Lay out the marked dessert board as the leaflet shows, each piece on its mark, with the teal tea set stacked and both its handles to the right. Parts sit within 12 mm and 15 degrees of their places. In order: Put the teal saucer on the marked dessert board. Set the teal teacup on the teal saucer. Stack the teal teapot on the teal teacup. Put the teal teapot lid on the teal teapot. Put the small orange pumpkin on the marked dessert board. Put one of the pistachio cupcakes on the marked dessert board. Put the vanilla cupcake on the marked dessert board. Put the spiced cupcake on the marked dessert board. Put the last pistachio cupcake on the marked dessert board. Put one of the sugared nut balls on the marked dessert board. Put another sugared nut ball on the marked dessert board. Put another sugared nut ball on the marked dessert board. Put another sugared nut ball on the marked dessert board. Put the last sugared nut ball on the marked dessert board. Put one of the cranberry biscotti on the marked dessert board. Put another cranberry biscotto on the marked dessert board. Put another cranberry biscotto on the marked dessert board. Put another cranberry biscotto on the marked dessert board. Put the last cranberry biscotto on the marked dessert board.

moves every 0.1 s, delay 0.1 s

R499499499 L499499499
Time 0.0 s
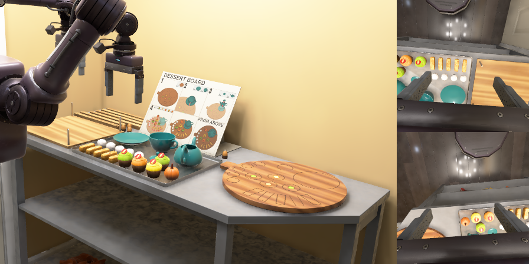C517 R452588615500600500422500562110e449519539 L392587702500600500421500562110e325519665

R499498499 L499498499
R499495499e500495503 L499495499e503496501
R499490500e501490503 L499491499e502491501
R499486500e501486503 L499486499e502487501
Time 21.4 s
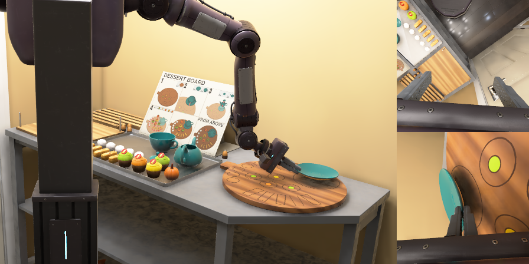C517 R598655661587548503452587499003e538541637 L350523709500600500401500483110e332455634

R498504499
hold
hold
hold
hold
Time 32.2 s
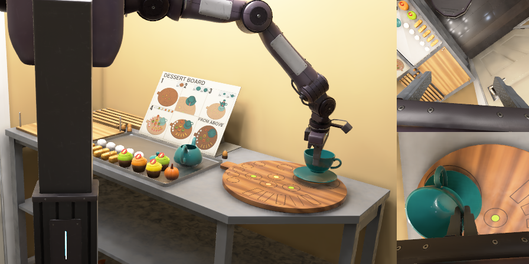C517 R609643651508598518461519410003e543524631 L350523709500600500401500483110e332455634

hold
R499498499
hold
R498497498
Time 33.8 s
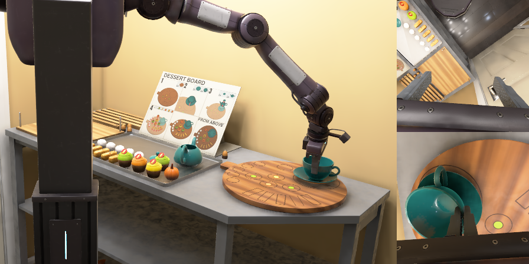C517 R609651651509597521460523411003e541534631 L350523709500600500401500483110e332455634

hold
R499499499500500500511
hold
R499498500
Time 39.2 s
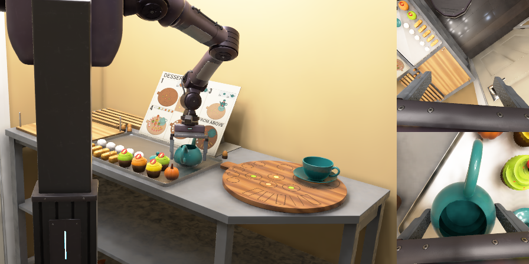C517 R501661695501598479400500497110e525548656 L350523709500600500401500483110e332454634

R499499499
R499499499501500500460
R499499499501500500490
R499499499500500500490
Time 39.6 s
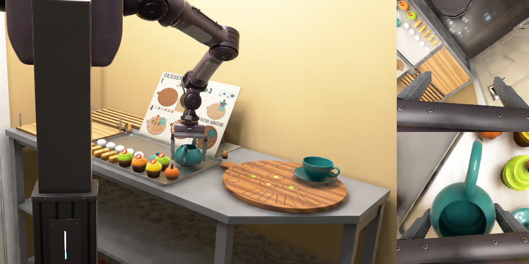C517 R501661695501598479400500497102e525548656 L350523709500600500401500483110e332454634

R499499499500500500490
hold
hold
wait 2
R499491499
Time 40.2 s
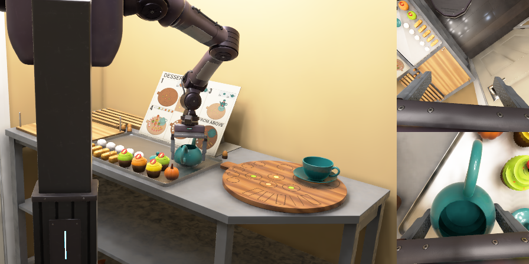C517 R501661695501598479400500497102e525548656 L350523709500600500401500483110e332454634

R501481498
R511475496500498500500
R520472492500495500500
R531475488500491500500
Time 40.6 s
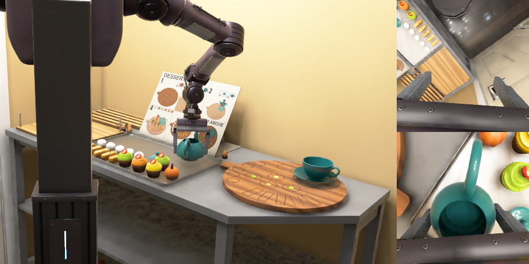C517 R505654694501598479400500494102e529544654 L350523709500600500401500483110e332454634

R541480484500488500500
R546485483500486500500
R547487483500485500500
R547488483500486499500
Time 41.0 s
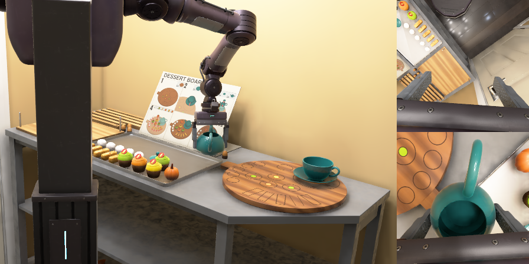C517 R523646688505598480403500475102e537534646 L350522709500600500401500483110e332454634

R547489483500486499500
R546489483500486500500
R547488484500486500500
R547489483500486499500
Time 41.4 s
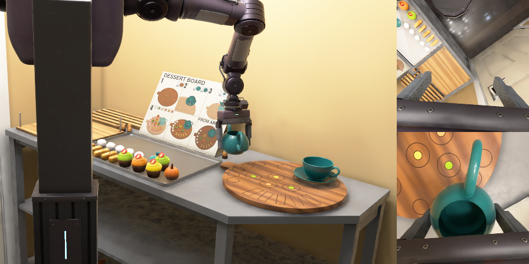C517 R542642682509598481410500457102e541525639 L350523709500600500401500483110e332454634

R547489483500486499500
R547488483500485499500
R547488483500485500500
R546488484500486500500
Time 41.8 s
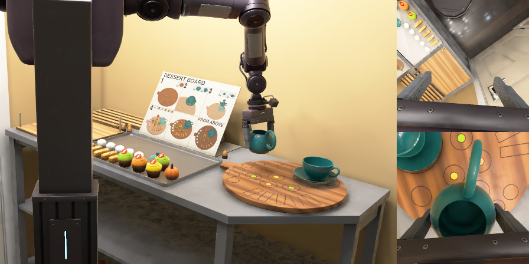C517 R567638675514598484424500435102e543519634 L350523709500600500401500483110e332454634

R546488483500486499500
R547489483500485499500
R547489483500485500500
R546489483501486500500
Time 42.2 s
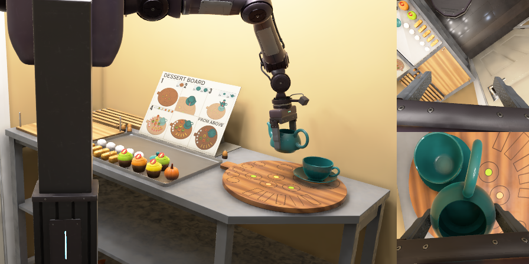C517 R588633669517598487441500419102e544515631 L350523709500600500401500483110e332455634

R545490483500486499500
R541495485500488499500
R534501487500491499500
R522508491500495499500
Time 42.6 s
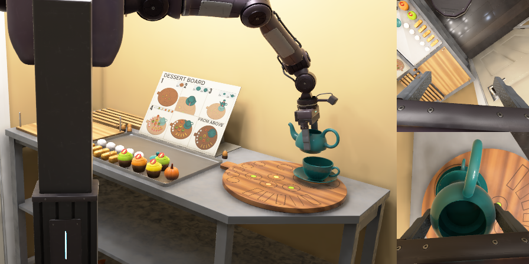C517 R608631663519598491458500409102e544518632 L350522709500600500401500483110e332455634

R511511495
R504507498
hold
hold
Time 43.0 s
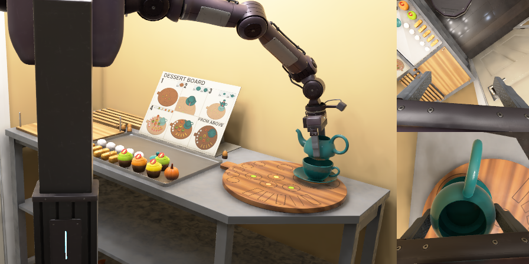C517 R614636661519598491460500408102e542527636 L350523709500600500401500483110e332455634

hold
hold
R498498498
R498501498500499500500
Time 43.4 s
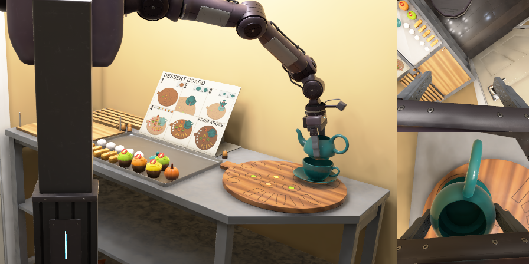C517 R614635661520598491460500408102e542527636 L350522709500600500401500483110e332455634

R498505498
R497509497e497512506
R497510497e496513507
R498508498501500500500e496514507
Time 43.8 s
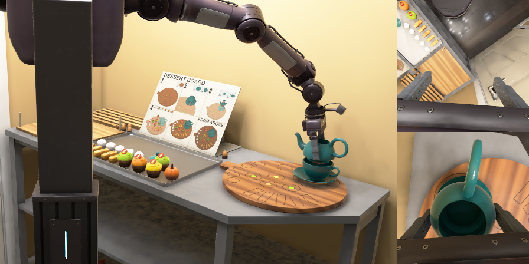C517 R613639661519598491461500408102e541530637 L350523709500600500401500483110e332455634

R498506499e496514506
R498505498e496513506
R498504498500500500500e496512507
R498502498e497509506
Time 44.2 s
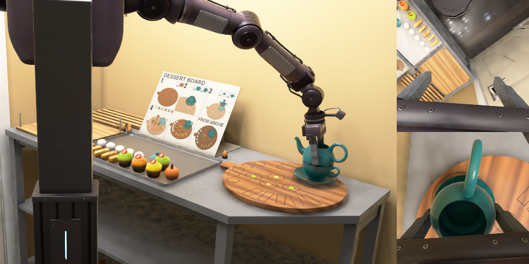C517 R613643661519598492461500408102e539535639 L350523709500600500401500483110e332455634

Re499504504
hold
hold
hold
hold
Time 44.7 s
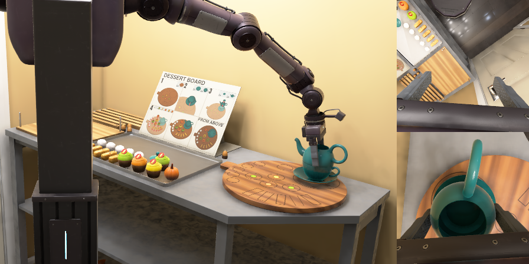C517 R613644661519598492461500408102e539536639 L350523709500600500401500483110e332455634

hold
R497498497
hold
hold
hold
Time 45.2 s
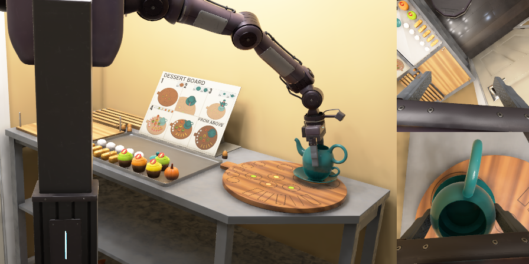C517 R613644661519598492461500408102e539535639 L350523709500600500401500483110e332455634

R498498498500500500510
hold
hold
hold
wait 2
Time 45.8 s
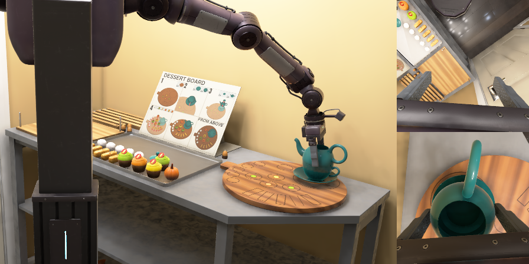C517 R613644661519598492461500408110e539535639 L350523709500600500401500483110e332455634

R498485499
R497469499
R496456499
R489453500
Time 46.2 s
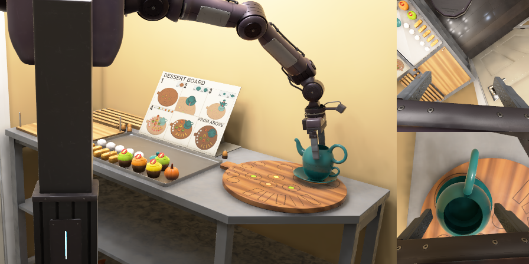C517 R613635661519598492461500408110e542527636 L350523709500600500401500483110e332455634

R474462505501502502500
R458477511502504504460
R451493515502505505460
R449504515502506505460
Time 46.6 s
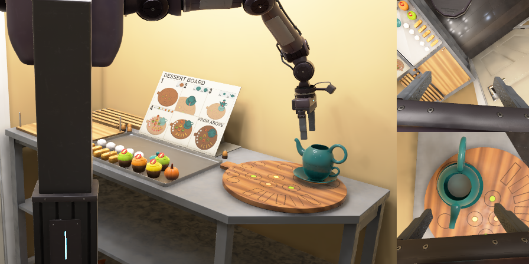C517 R600621664516598493458500409110e544509627 L349522709500600500401500483110e332455634

R448510516502506504460
R448511515502506504460e501504495
R448511515503506505460e501506497
R449510515503505505460
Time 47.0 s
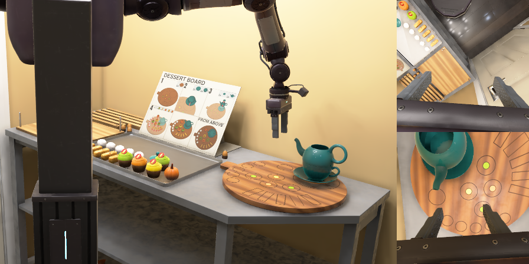C517 R577626671509599495449500414070e544506624 L350523709500600500401500483110e332454634

R449511514503505504463
R448511516503505504500
R448511515503506504500
R449510515503506504500
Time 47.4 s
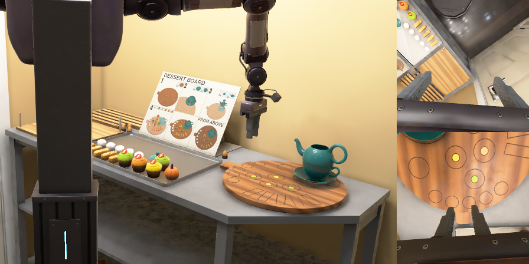C517 R554631678502600499442500418029e545508625 L350523709500600500401500483110e332454634

R449510515503505504500
R450510515503505504500
R449510515503506504500
R449511516504506504500
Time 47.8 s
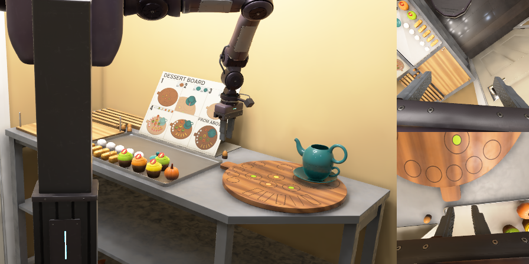C517 R531636684496600503435500424029e544513629 L350523709500600500401500483110e332454634

R449511516504505504500
R449510515503505503500
R449510515504505503500
R449510515504505503500
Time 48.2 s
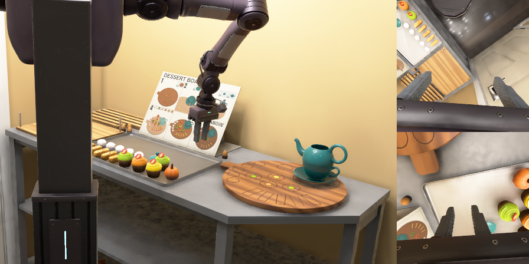C517 R511641691492599508430500429029e543521636 L350523709500600500401500483110e332454634

R450510515504506503500
R450510515504506503500
R451511515504505503500
R453513515504505503500
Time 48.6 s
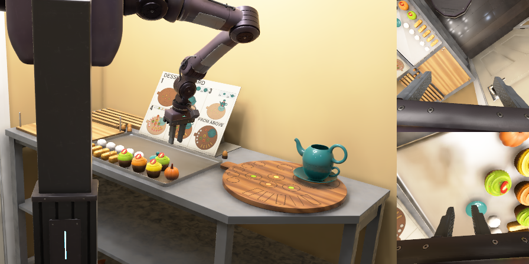C517 R486646698487598515423500436029e538531644 L350523709500600500401500483110e332454634

R464514511503504502500
R476514507502502501500e487517515
R488509503501501501500
R496501500
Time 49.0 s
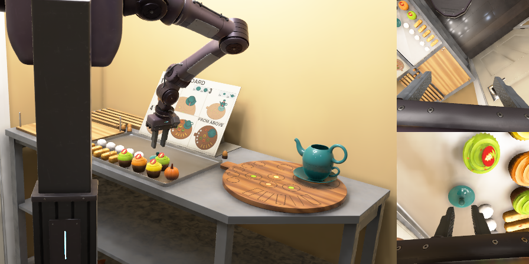C517 R472653703485597519420500440029e532541651 L349523709500600500401500483110e332454634

hold
hold
hold
hold
R500500500
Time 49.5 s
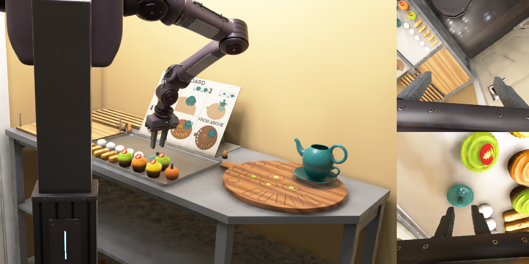C517 R471653703485597519420500440029e532542651 L350522709500600500401500483110e332455634

R501500501
hold
hold
R499509499
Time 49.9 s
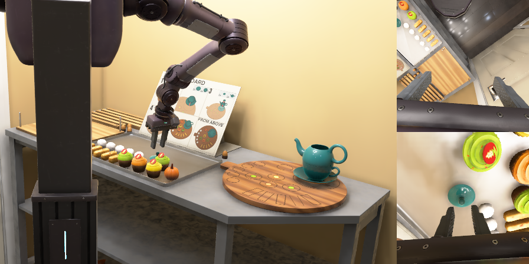C517 R472653703485597519420500440029e532542651 L350523709500600500401500483110e332455634

R500519499500500499471
R500518499
R499511500
R499506499
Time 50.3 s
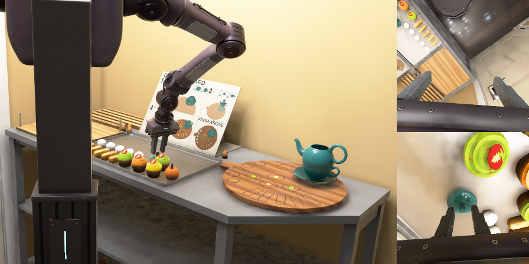C517 R472659703486597519420500440029e529545652 L350522709500600500401500483110e332455634

R500502498
R500501498
hold
hold
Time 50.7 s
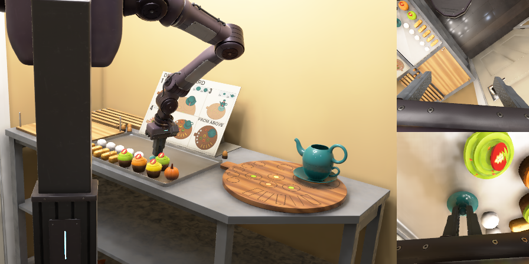C517 R472661704486597520420500440011e529546653 L350522709500600500401500483110e332455634

R500492498
R502483497
R510475496500503500500
R519472493500506500500
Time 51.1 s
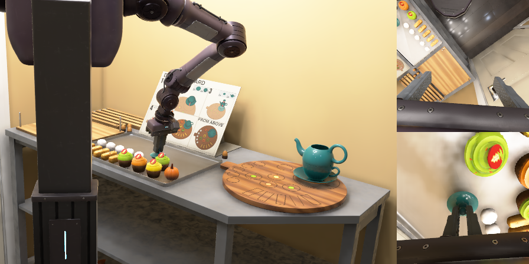C517 R472657703486597519420500440011e530544652 L350523709500600500401500483110e332455634

R531473490500510500500
R540477486500513500500
R544482485500515501500
R546485484500516500500
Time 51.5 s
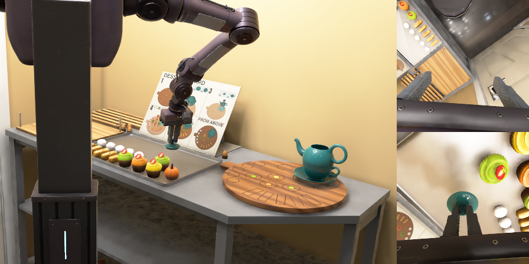C517 R488645699489597521411500455011e538533644 L350522709500600500401500483110e332455634

R547485484500516500500
R547485484500516500500
R547486484500516500500
R546485484500516500500
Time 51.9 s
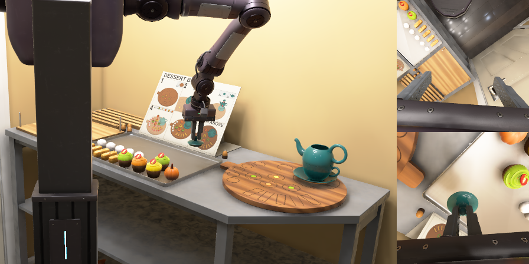C517 R510639693495597523402500479011e543519633 L350523709500600500401500483110e332455634

R546485483500516500500
R547486483500516499500
R547486484500516499500e499480485
R547485484500516500500e499485483
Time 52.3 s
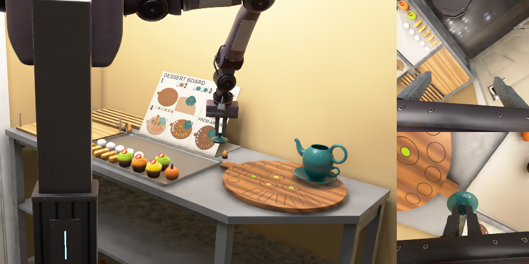C517 R531633686501597524400500504011e544506626 L350523709500600500401500483110e332455634

R547485484501516500500e498485485
R547485483501515500500
R547485483500515500500
R547485484500516500500
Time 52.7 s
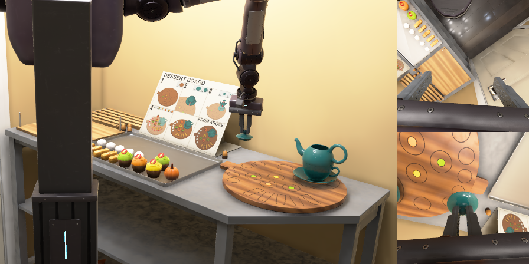C517 R553627680506597523404500528011e543499619 L350523709500600500401500483110e332455634

R546486483500516499500
R547485483500516499500
R547485484500516500500
R546485483500516500500
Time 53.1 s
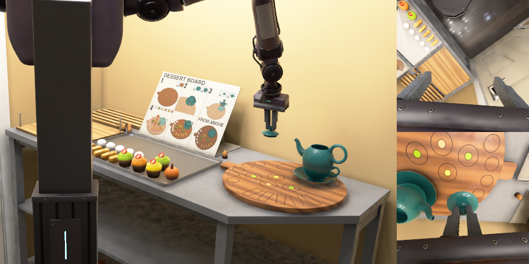C517 R575620673512597521414500551011e542495615 L350523709500600500401500483110e332455634

R546485482500516499500
R546485483500516499500
R546488483500516500500
R545494483500515500500
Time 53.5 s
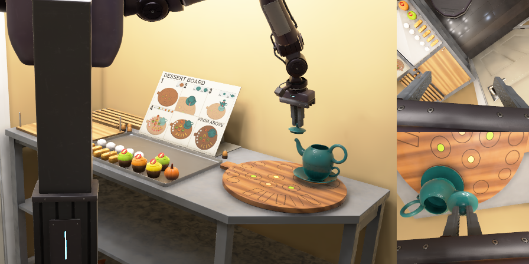C517 R596614667517597517429500571011e542495615 L350523709500600500401500483110e332455634

R539504486500511499500
R530514489500506499500
R517518493
R506517497
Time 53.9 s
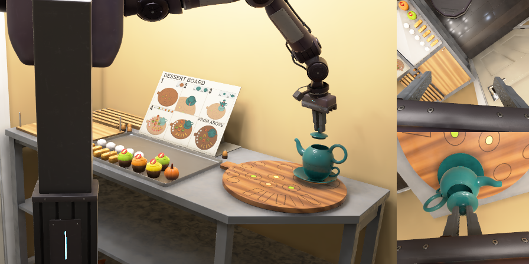C517 R612618662519597514440500580011e544503620 L350523709500600500401500483110e332455634

R500510498
R499502498
hold
hold
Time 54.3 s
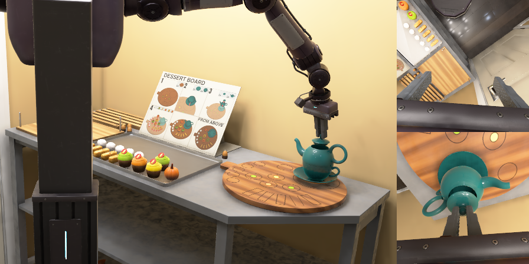C517 R613622661520597514440500580011e545507622 L350523709500600500401500483110e332455634

hold
hold
R499504500
R499509500
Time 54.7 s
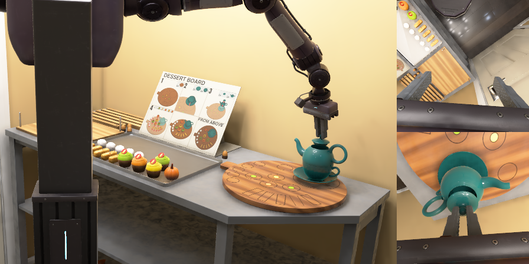C517 R613622661520597514440500580011e545507622 L350523709500600500401500483110e332455634

R500509500
R500507499
R499505498
R499504498
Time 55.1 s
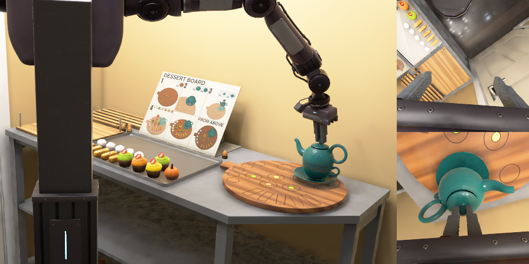C517 R613627662520597514440500580011e545510625 L350523709500600500401500483110e332455634

hold
R498501499500500501500
hold
hold
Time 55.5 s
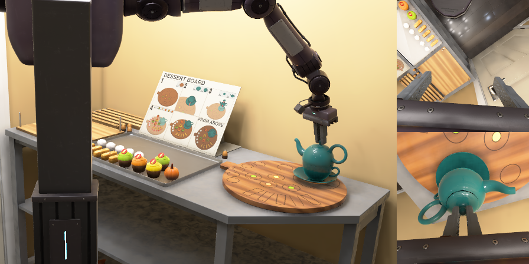C517 R613628662519597515440500580011e545511625 L349523709500600500401500483110e332455634

R500499499500500500500
hold
hold
hold
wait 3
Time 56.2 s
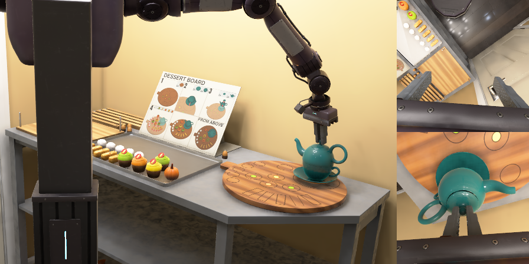C517 R614628662519597514440500580011e545511625 L350523709500600500401500483110e332455634

hold
R499499499500500500511
hold
R498500499
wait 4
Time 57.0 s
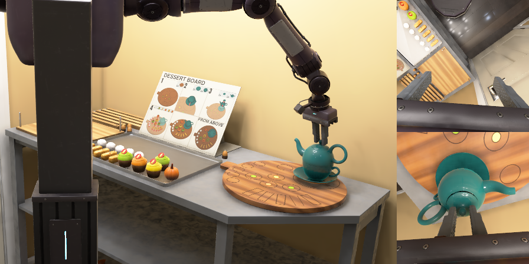C517 R613628662519597514440500580022e545511625 L350523709500600500401500483110e332455634

R499499498
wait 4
R495488499500499500500
R488479499500497500500
R478485499499491501500
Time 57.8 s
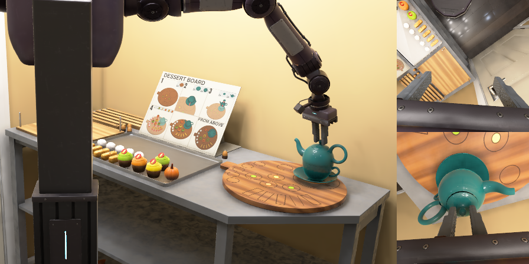C517 R613626662519597514439500580022e545509624 L350523709500600500401500483110e332455634

R468495500498485503500
R464501500497482503500
R465504499497482503540
R465506500497482503540
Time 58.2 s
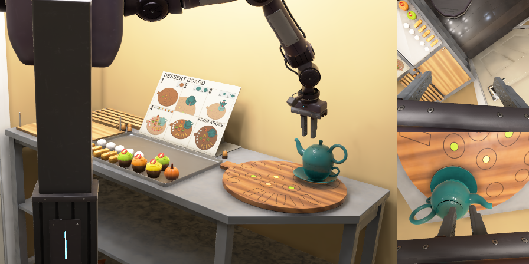C517 R600623661513598515425500566022e544502619 L349522709500600500401500483110e332455634

R465506499497482502540
R465506498497482502540
R465505498497482502540
R465505499497482502500
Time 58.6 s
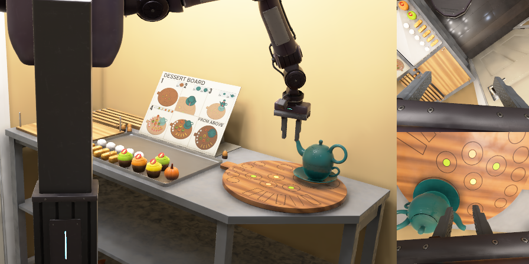C517 R587625661507599513411500546033e543498619 L350523709500600500401500483110e332455634

R466505499497482502500
R466506498496482501500
R466506498496482500500
R466505499497482500500
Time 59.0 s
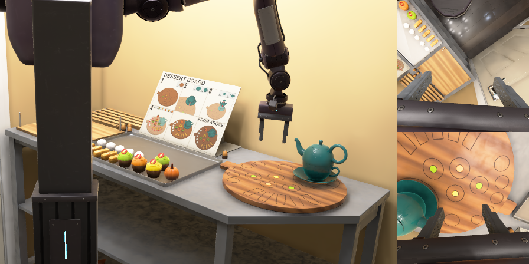C517 R570629661501600508401500515066e543496619 L350523709500600500401500483110e332455634

R466505498496482501500
R466505498496482500500
R467506498496482500500
R467506498496482500500
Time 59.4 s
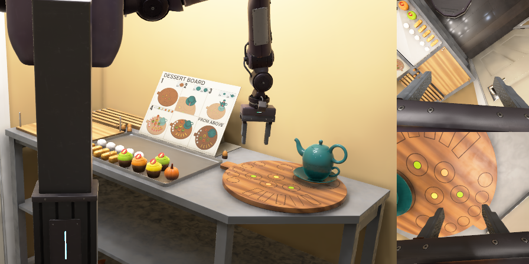C517 R555631660500600503401500487066e543496621 L350523709500600500401500483110e332455634

R467505499497482499500
R467505499497482498500
R466506498496482498500
R467505498497482499500
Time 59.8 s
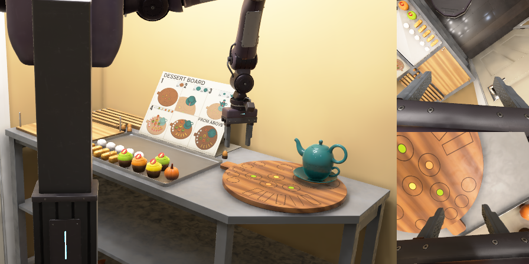C517 R543634660501600498407500463066e543499624 L350523709500600500401500483110e332455634

R467505499497482499500
R467505499497482498500
R468506499497482497500
R468506499497482497500
